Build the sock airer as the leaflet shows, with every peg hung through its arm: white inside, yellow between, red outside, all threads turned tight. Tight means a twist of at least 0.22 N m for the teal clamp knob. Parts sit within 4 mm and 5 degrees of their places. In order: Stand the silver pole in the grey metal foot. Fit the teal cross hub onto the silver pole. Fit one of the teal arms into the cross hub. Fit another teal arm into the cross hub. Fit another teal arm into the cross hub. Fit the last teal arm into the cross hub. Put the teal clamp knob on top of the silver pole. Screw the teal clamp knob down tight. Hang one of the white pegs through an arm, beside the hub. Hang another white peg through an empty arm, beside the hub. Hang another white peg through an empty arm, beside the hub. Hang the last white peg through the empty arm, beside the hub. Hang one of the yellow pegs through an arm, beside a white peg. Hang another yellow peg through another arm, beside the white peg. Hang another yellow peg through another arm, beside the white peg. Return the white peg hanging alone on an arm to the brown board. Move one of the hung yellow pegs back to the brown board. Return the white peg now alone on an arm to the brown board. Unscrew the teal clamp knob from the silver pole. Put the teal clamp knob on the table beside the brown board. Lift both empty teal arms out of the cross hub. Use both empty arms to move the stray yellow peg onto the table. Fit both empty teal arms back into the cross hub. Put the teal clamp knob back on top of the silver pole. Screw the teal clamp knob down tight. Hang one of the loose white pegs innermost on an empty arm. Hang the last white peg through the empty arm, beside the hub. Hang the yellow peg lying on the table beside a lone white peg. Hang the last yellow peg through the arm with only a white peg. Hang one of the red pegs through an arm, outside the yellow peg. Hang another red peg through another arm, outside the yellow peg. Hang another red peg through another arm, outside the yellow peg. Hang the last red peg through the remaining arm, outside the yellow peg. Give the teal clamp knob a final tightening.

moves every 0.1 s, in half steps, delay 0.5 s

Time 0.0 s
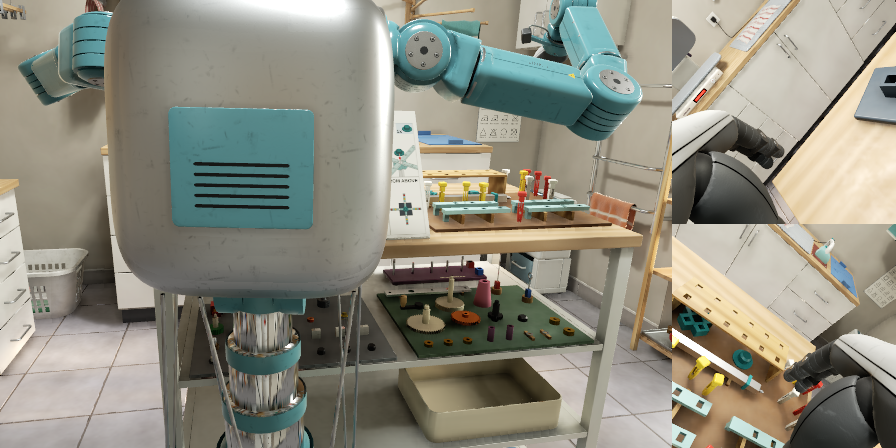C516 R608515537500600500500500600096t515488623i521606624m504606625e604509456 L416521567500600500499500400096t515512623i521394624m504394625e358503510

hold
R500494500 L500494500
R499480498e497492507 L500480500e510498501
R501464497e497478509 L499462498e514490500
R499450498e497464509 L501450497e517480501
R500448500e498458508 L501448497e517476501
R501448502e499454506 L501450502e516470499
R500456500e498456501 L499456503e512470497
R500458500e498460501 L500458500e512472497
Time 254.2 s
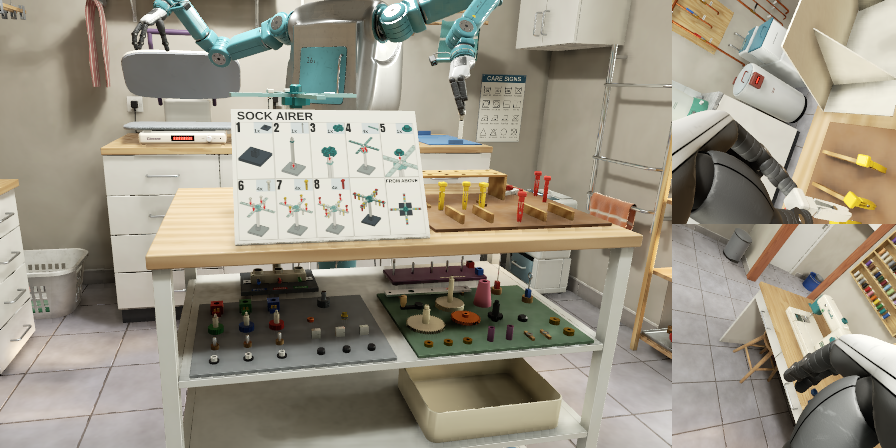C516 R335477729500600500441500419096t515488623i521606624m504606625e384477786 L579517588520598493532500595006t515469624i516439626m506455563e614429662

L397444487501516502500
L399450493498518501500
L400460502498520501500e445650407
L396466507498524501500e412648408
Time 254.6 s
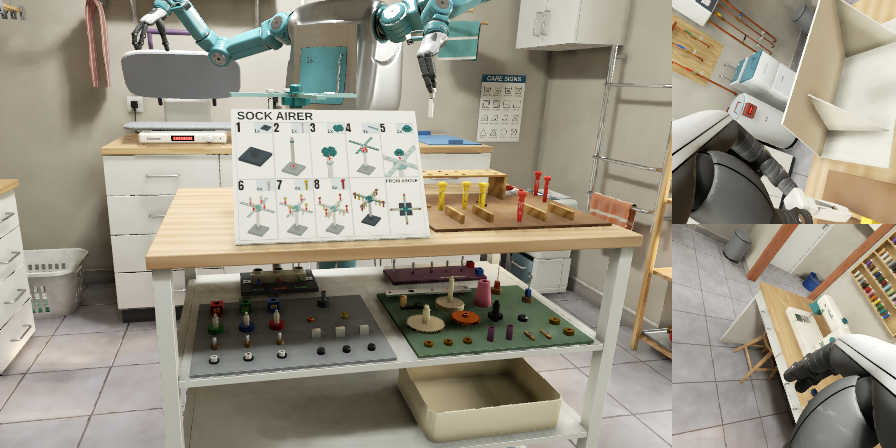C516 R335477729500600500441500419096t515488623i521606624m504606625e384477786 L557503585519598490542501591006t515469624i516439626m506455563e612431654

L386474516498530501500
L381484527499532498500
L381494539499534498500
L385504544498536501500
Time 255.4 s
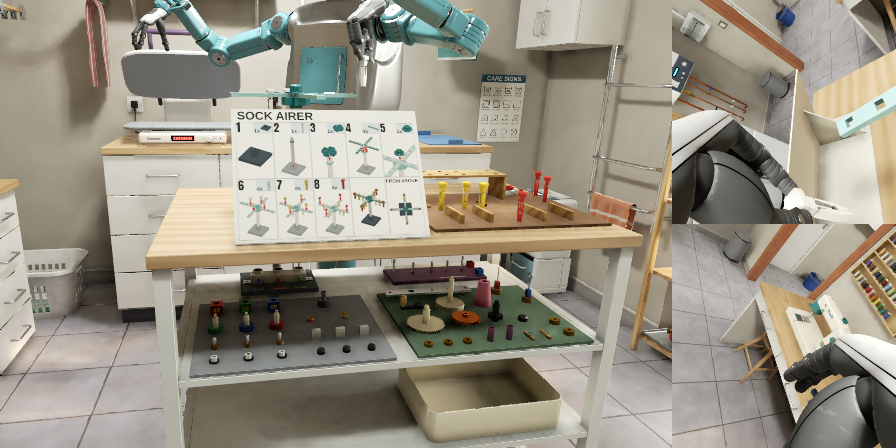C516 R335477729500600500441500419096t515488623i521606624m504606625e384477786 L512486585514598485569501572006t515469624i516439626m506455563e586472621

L454506521501516502500
L468504514500512500500
L483502507
hold
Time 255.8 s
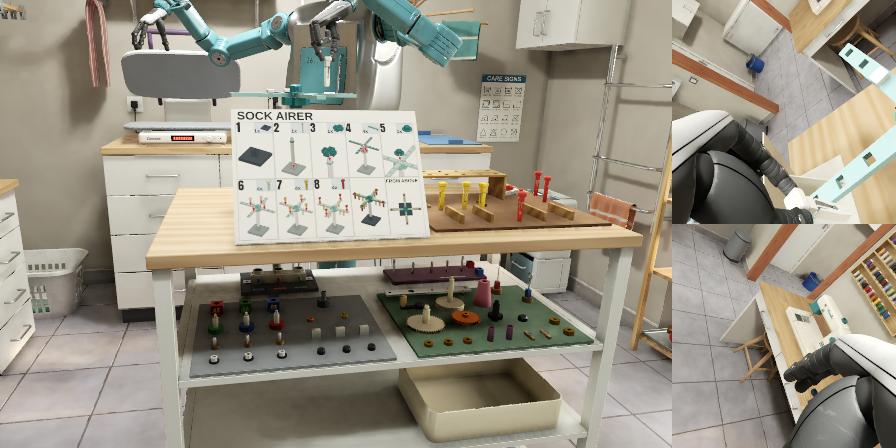C516 R335477729500600500441500419096t515488623i521606624m504606625e384477786 L490487594510598481585502552007t516469624i516439626m506455563e567478615

L500500500501500502500
hold
hold
L500508500497498499500e509496506
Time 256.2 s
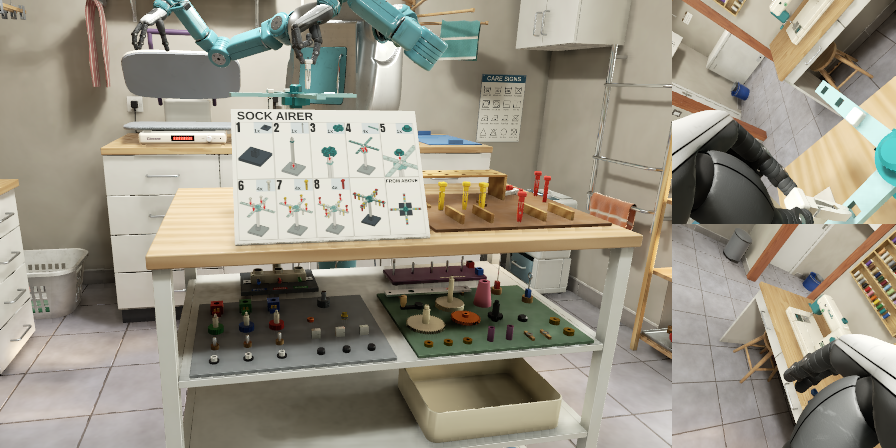C516 R335477729500600500441500419096t515488623i521606624m504606625e384477786 L479489599507598480591502541007t516469624i516439626m506455563e559480613

L501516502496498501500
L501518502
L500516500
L499510498
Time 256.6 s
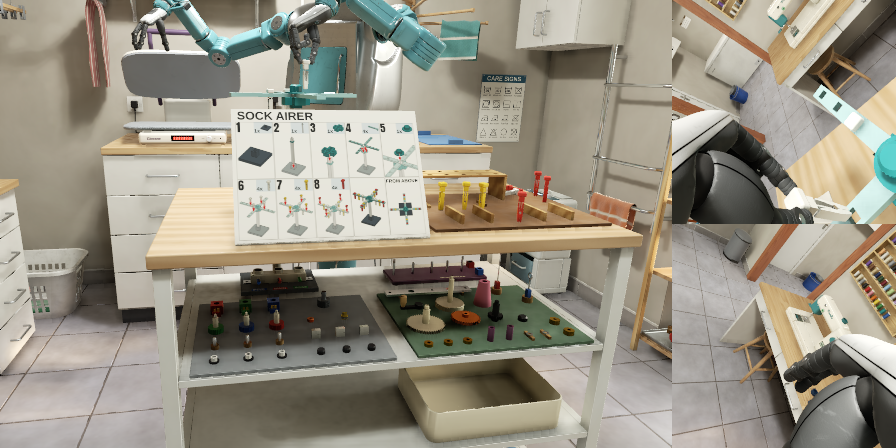C516 R335477729500600500441500419096t515488623i521606624m504606625e384477786 L478489599506598480592502540007t516469624i516439626m506455563e558480613

L500508500
hold
L500502500
hold
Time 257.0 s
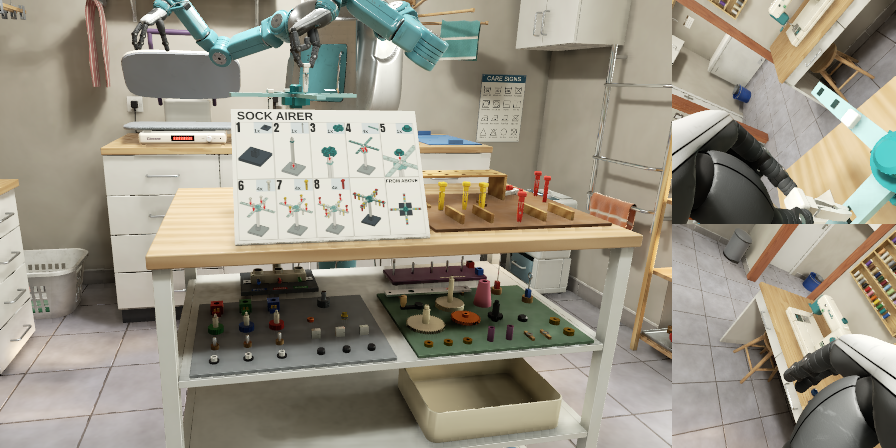C516 R335477729500600500441500419096t515488623i521606624m504606625e385477786 L478491600506597478591503541007t516469624i516439626m506455563e560480615

hold
hold
L500512500
L500526500
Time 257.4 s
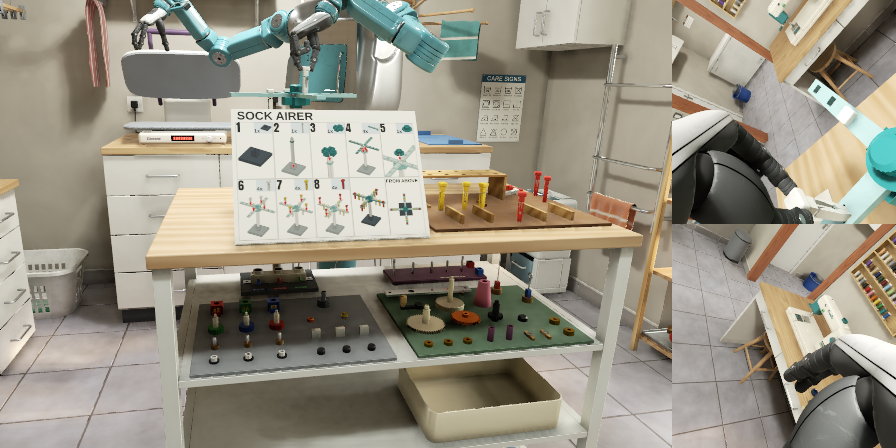C516 R335477729500600500441500419096t515488623i521606624m504606625e385476786 L478493599506597478591503541007t516469624i516439626m506455563e561481615

L500540500
L500546500
L500546500
L500540500
L500530500
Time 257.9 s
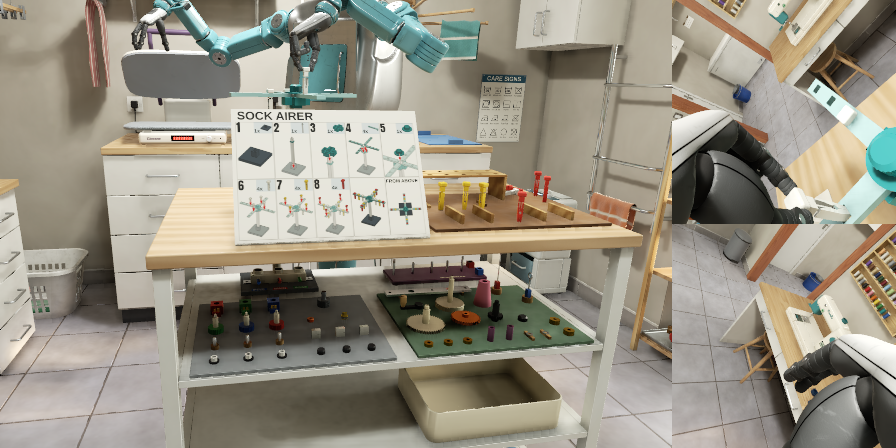C516 R335477729500600500441500419096t515488623i521606624m504606625e385476786 L478494599506597478591503541007t516469624i516439626m506455563e561482615

L500520500
L500510500
hold
hold
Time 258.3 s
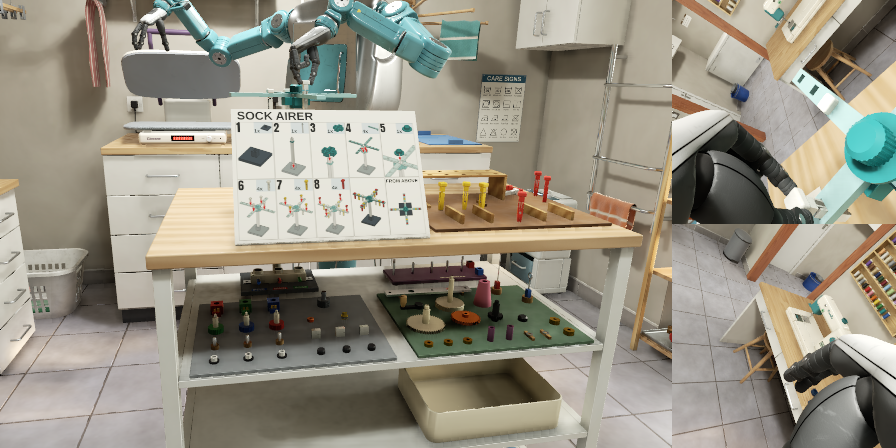C516 R335477729500600500441500419096t515488623i521606624m504606625e385476786 L478503599506597479591503541007t516469624i516439626m506455563e563485617

hold
Lt501495498i501506498
Lt500501500i500501500
Li500499500
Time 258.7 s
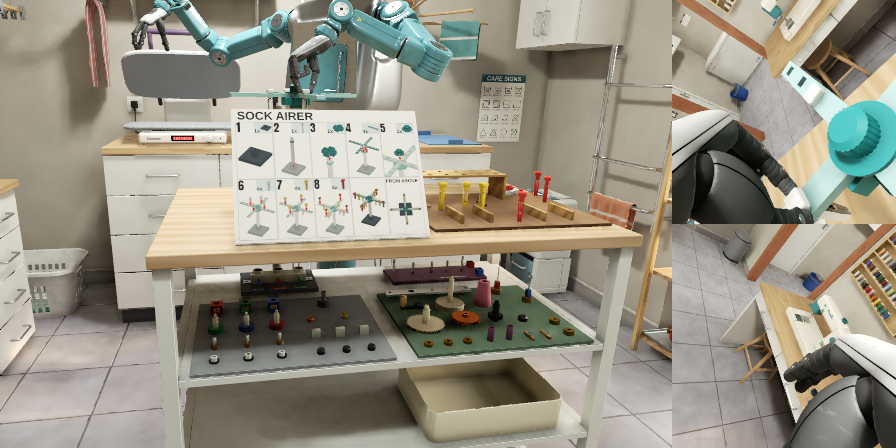C516 R335477729500600500441500419096t515488623i521606624m504606625e385476786 L478508599506597478591503541007t516469624i516439626m506455563e565487619

Lt500501500i500498500
Lt500501500i500498500
Lt500503500i500497500
Lt500507500i500493500m500501504
Lt500505500
Lm500502508
Li499499500m500501507
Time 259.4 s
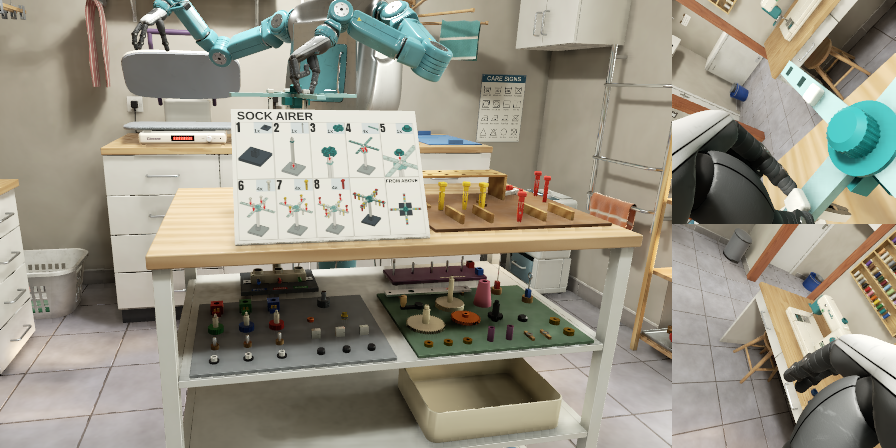C516 R335477729500600500441500419096t515488623i521606624m504606625e385476786 L478508599506597478591503541009t516471625i516437626m506455563e565487619

Lm500500506
Lm500499504
hold
hold
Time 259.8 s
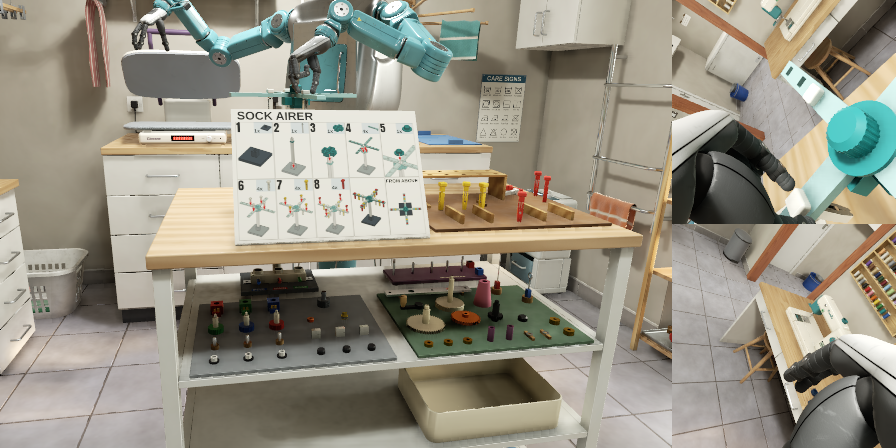C516 R335477729500600500441500419096t515488623i521606624m504606625e385476786 L478508599506597478591503541017t516476625i516431626m506456565e565487619

L500484500
L503466501500498500500
L520448494500494500500
L543442485500490500500
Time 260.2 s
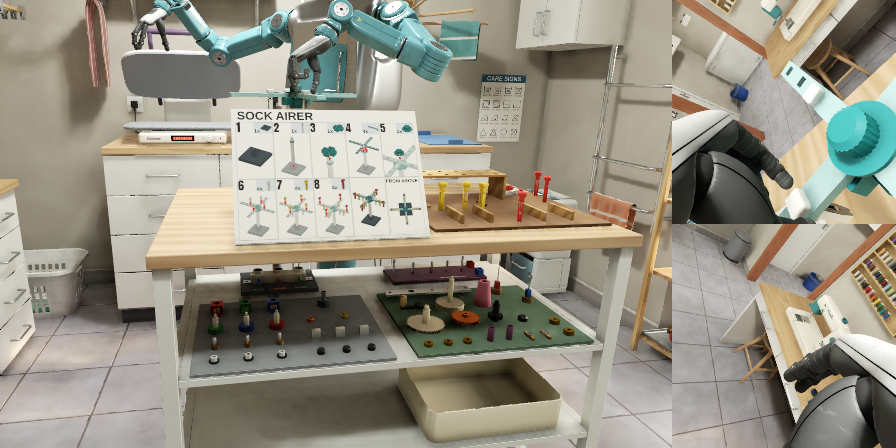C516 R335477729500600500441500419096t515488623i521606624m504606625e385476786 L478508599506597478591503541018t516476624i515430626m506457573e565487619

L578454477503484501500
L604474469503478501500
L620490470503476501500i500500499
L621500479503476501500
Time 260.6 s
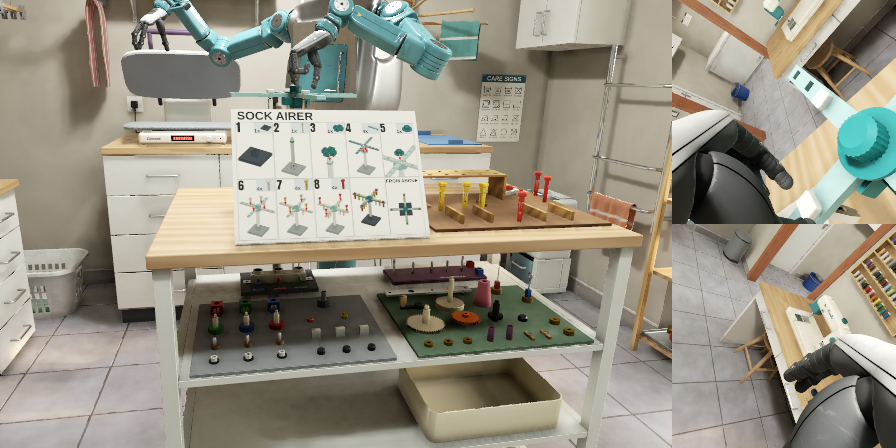C516 R335477729500600500441500419096t515488623i521606624m504606625e385476786 L478503599506597479591503542018t516477624i515430626m506457574e564486618

L614508486503476501500
L603514491503476501500
L597518498503478501500e587340576
L596522503503480501500e561328584
